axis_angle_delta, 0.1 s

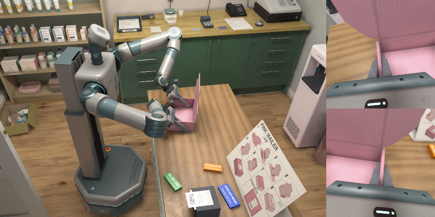R 596 -113 21, 76 3 -65, 3 -100 0, 9. L 586 116 23, 71 2 -70, 3 -100 1, 10. Base. Camera 622 -1347 1192, -11 77 -63, 99 13 -1

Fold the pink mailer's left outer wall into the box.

right position: 0.2 -0.2 -0.6; rotation: -0.14 -0.99 0.00 1.5; gripper: 0.9
left position: 0.1 -0.1 0.0; rotation: 0.19 -0.98 0.00 2.4; gripper: 0.9
base: 0.0 0.0 0.0
